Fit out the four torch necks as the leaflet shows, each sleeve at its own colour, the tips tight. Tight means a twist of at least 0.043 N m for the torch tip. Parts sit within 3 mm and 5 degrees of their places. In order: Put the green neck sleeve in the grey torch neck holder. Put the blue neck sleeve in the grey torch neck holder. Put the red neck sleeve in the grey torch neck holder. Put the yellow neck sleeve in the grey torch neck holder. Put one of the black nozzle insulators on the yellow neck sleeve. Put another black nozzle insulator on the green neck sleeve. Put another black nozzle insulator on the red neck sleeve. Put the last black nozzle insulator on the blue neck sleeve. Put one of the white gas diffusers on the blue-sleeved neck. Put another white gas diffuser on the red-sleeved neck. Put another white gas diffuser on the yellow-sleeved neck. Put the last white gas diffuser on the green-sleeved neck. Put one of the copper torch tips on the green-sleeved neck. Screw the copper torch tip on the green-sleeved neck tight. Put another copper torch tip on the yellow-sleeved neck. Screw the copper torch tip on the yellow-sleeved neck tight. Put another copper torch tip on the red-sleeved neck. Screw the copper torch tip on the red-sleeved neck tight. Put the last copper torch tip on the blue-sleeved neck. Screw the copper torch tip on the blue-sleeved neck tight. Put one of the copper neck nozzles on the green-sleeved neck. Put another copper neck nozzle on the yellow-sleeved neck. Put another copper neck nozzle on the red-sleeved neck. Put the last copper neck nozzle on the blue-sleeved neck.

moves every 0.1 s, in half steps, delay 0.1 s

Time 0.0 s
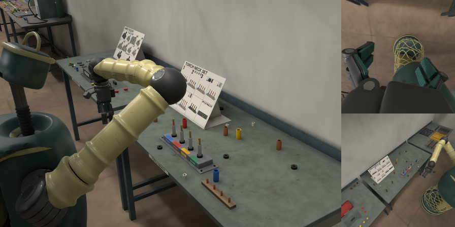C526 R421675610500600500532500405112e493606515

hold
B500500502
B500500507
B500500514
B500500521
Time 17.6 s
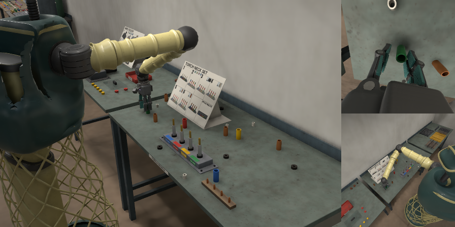C526 R450731759500600499549499413045e513610679

hold
R502500499500500500497
R506500500500500500493
R508500499
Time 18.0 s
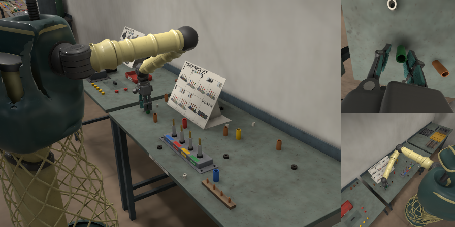C526 R450731759500600499549499413039e513610679

R510500498
R510500498
R506500498e505508492
R502500499
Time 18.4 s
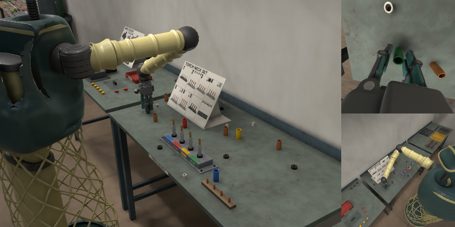C526 R453731759500600499549500413038e513609678

R502502499500500500503
R500502500
R500498500500500500496
hold
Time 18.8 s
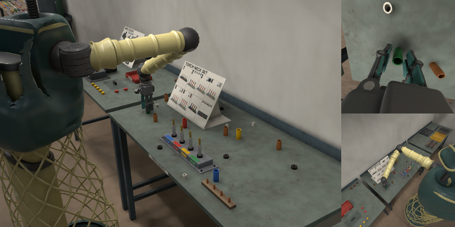C526 R453731759500600499549500413041e514611677

hold
hold
R498500501500502500477
hold
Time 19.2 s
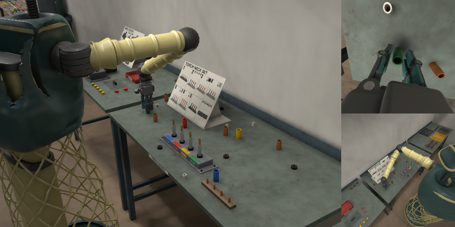C526 R453731758500600499549500413032e514611677

hold
R500500500
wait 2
R500486500
R498468501
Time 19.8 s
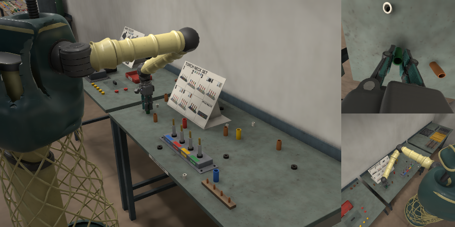C526 R453731758500600499549500413022e514611677

R499448503
R501434502
R500418500
R502404499e508448476
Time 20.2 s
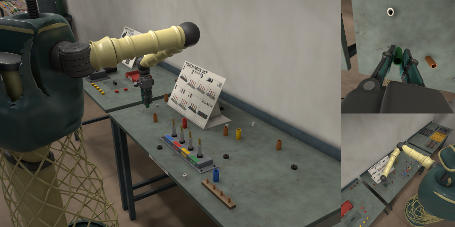C526 R453718759500600500549500413022e515604675

R505400490
R509402478
R518414457500498500500
R530432438
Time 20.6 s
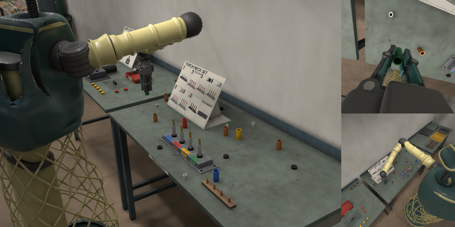C526 R455697755500600500549500413022e517591667

R538456420e528482404
R543476409
R546490406
R546498406
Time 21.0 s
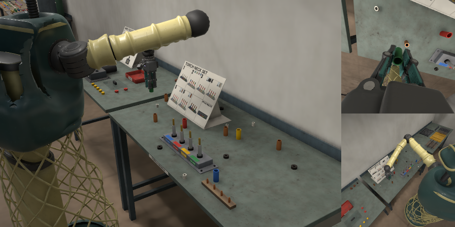C526 R464688737500600501549501413022e523586646

R544502405e516512387
R546502404
R546502404
R544500407
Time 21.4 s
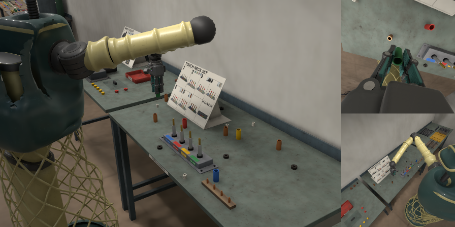C526 R474688716500600501549501413022e527588621

R542502407
R542500407e488532374
R544500405
R546500404
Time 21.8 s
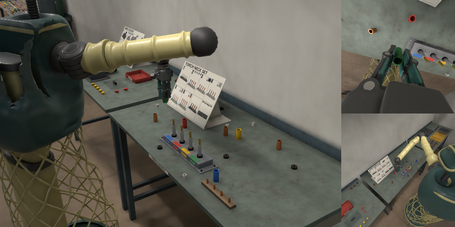C526 R484688696500600501549501413022e526592593

R544500405
R542500406
R542498406
R544500405
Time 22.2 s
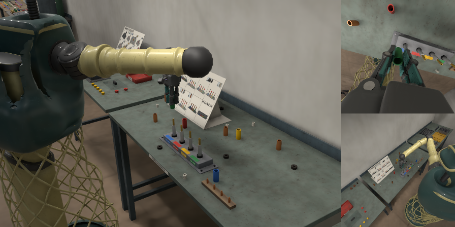C526 R494687675500600501549501413022e518602563

R544500405
R544500407e428562397
R545500409
R544500407
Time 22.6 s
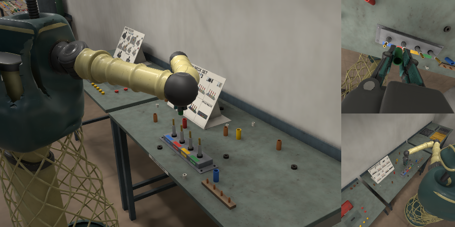C526 R504687655499600501549501413022e503617537

R542502406e420556423
R544500405
R544500407
R543500409
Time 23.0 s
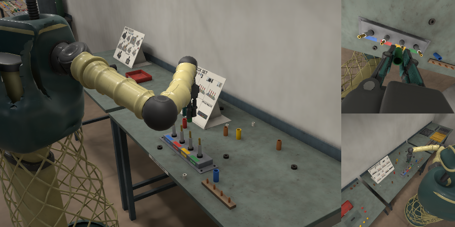C526 R514687634499600501549501413022e485630519

R540504417
R534508430
R524524449
R515536467
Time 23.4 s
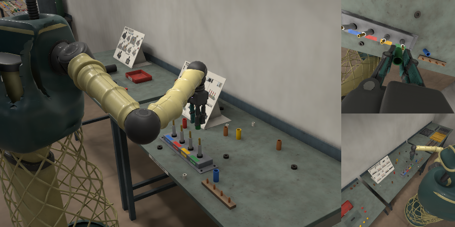C526 R522688617500600501549501413022e471637509

R507536485
R500526496
R497514499
hold
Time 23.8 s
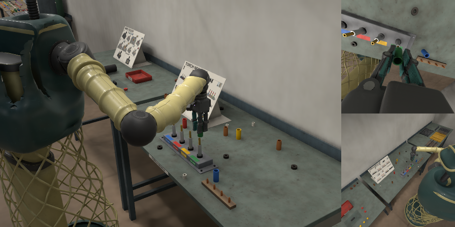C526 R523695614500600500549500413022e468637508

hold
R501498502
hold
hold
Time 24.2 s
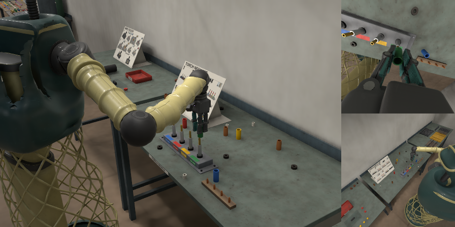C526 R523695614500600500549500413022e468637507

hold
R499498503
hold
hold
hold
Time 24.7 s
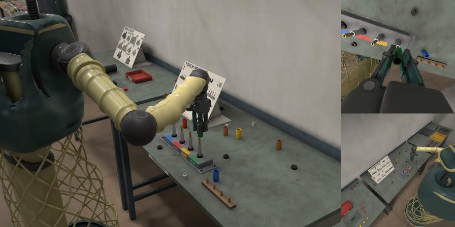C526 R524695614500600500549500413022e468637508

R496500500
R493504498
R491506499
R494508500
R498510501
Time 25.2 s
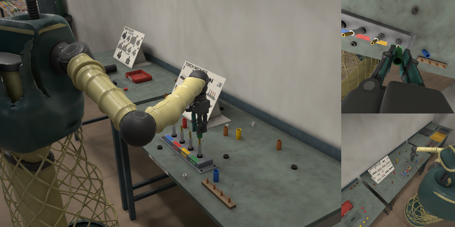C526 R522696614500600500549500413022e467637507

R498510501
R498510501
R498510501
R498510501
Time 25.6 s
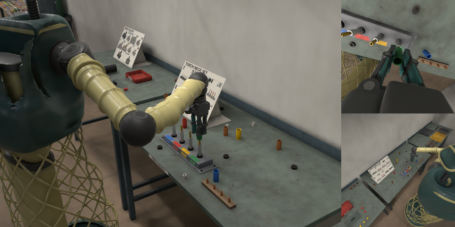C526 R522699614500600500549500413022e467637507

R500508500
R500508500
R498510501
R498510501
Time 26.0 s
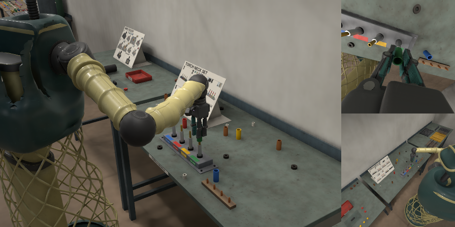C526 R522701614500600500549500413022e467637507

R500510500
R500510500
R498510501
R498510501e498506501
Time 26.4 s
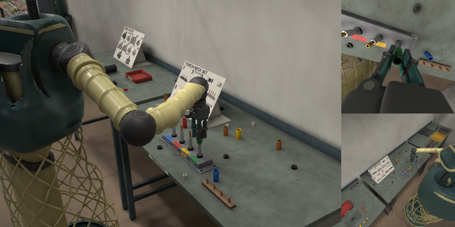C526 R522704614500600500549500413022e467637507

R498510501
R498510501
R500510500
R501510502
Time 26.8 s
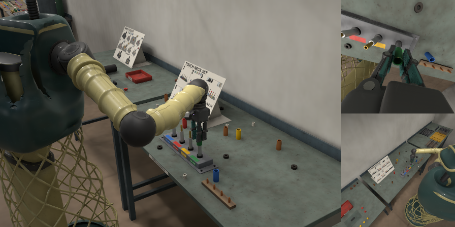C526 R522706614500600500549500413022e467638507

R499510503
R498510501
R498510501
R498510501
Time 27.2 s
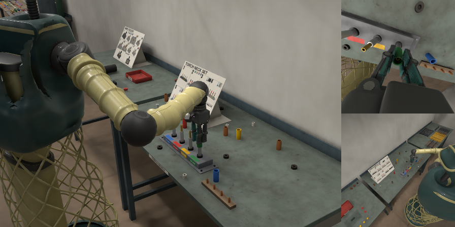C526 R522709614500600500549500413022e468638508

R498510501
R498510501
R498510501
R498510501
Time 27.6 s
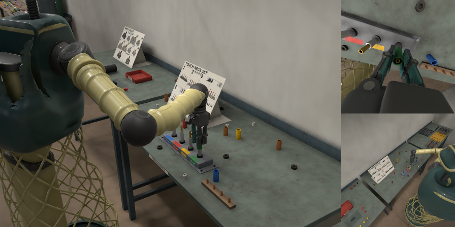C526 R522711614500600500549500413022e468637508

R499510503
R501510502
R500510500
R498508501
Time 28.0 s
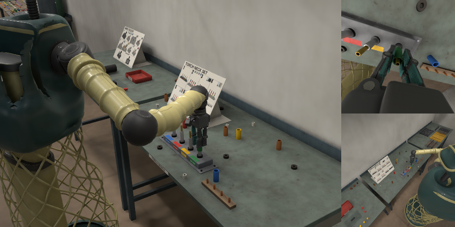C526 R522714614500600500549500413022e469637508

R498510501
R500510500
R500510500
R498510501
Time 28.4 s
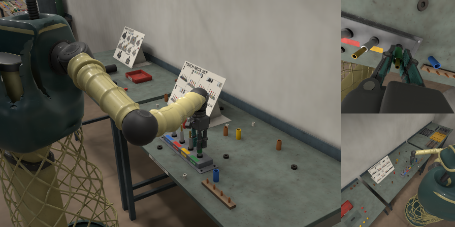C526 R522716614500600500549500413022e469637508

R498510501
R498508501
R498504501
R499502503
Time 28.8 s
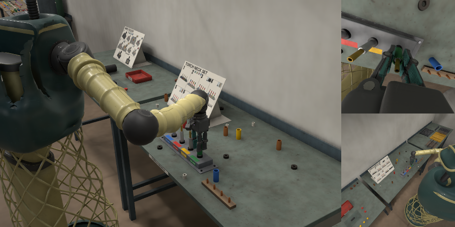C526 R522719614500600500549500413022e469637509

R499502503
R498502501
R498502501
R498502501
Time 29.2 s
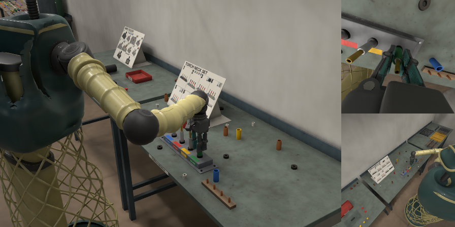C526 R522719614500600500549500413022e470637509

R498502501
R498502501
R500504500
hold
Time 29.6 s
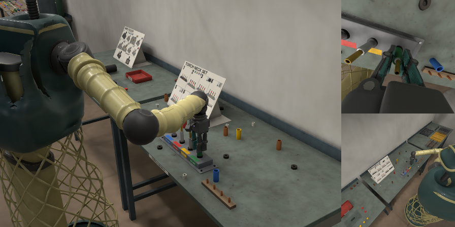C526 R522720614500600500549500413022e470637509

R498500501
hold
hold
hold
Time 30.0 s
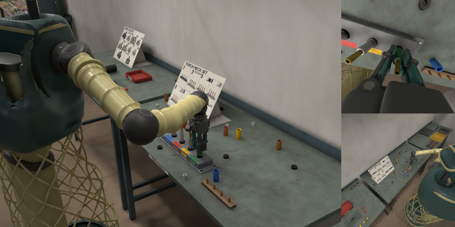C526 R522720614500600500549500413022e470637509

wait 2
R500500500500500500516
hold
R499498503
R499498503
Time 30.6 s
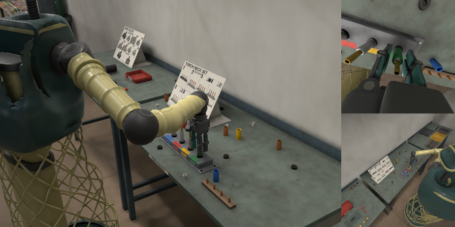C526 R522720614500600500549500413038e470637509

hold
hold
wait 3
R497498499
hold
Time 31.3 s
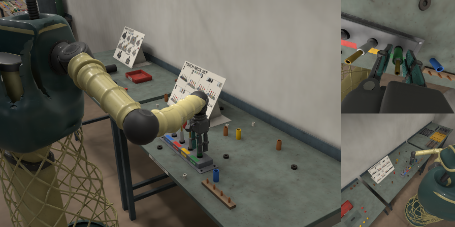C526 R522720614500600500549500413038e470637509

hold
hold
R498486501
R498470501500500500504
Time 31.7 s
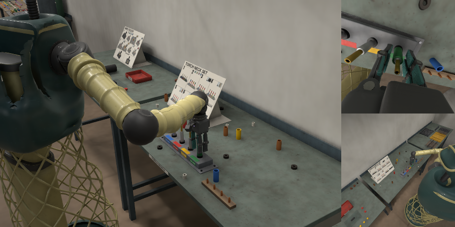C526 R522719614500600500549500413038e469637509

R499454503
R501440502
R500424500
R502418493
